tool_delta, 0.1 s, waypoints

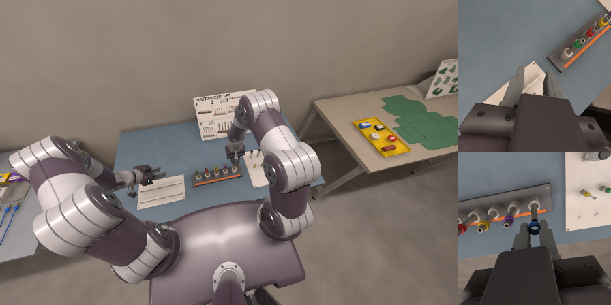R 32 736 423, 0 100 0, 97 0 23, 19. L -349 711 340, 41 74 54, 80 -1 -60, 34. Base. Camera 890, 0 84 54, 100 0 0

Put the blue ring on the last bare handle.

R500500517500501501481 L500500500501500499500 B501499499
